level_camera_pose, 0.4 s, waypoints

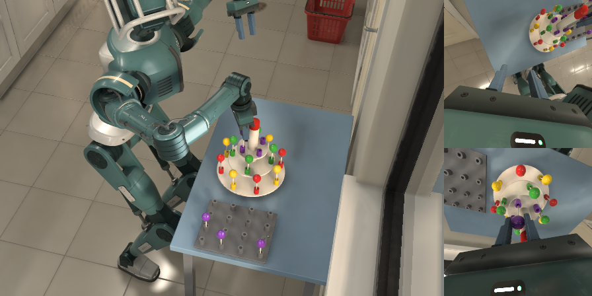R 96 1350 1365, 13 99 4, -25 0 97, 25. L 109 1223 1723, 18 91 -38, -72 -15 -68, 44. Base. Camera 1577, 1 72 69, 100 -2 0
R524838591513599504475500597025 L527806681518591462428485432044 B500500500

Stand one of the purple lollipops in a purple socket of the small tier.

R524843591513599504475500597001
